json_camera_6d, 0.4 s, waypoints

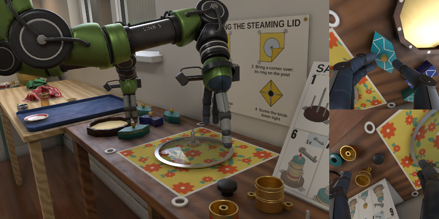R 116 41 660, 7 96 26, -7 -26 96, 126, tips 0 -75 146, 12 74 147, -12 74 147. L -113 25 1070, 7 96 26, -5 -26 96, 31, tips 0 24 145, 12 -23 147, -12 -23 147. Base. Camera 368, -7 -96 -26
{"right": {"position": [0.116, 0.041, 0.660], "rotation": [-0.995, 0.087, -0.046, -0.067, -0.259, 0.963], "gripper": 0.126, "thumb": [0.000, -0.075, 0.146], "index": [0.012, 0.074, 0.147], "middle": [-0.012, 0.074, 0.147]}, "left": {"position": [-0.113, 0.025, 1.070], "rotation": [-0.996, 0.086, -0.033, -0.054, -0.258, 0.965], "gripper": 0.031, "thumb": [0.000, 0.024, 0.145], "index": [0.012, -0.023, 0.147], "middle": [-0.012, -0.023, 0.147]}, "base": [0.000, 0.000, 0.000]}

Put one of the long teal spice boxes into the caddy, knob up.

{"right": {"position": [0.116, 0.041, 0.660], "rotation": [-0.995, 0.087, -0.046, -0.067, -0.259, 0.963], "gripper": 0.126, "thumb": [0.000, -0.075, 0.146], "index": [0.012, 0.074, 0.147], "middle": [-0.012, 0.074, 0.147]}, "left": {"position": [-0.110, 0.045, 1.076], "rotation": [-0.996, 0.087, -0.033, -0.054, -0.258, 0.965], "gripper": 0.016, "thumb": [0.000, 0.016, 0.145], "index": [0.012, -0.015, 0.147], "middle": [-0.012, -0.015, 0.147]}, "base": [0.000, 0.000, -0.001]}
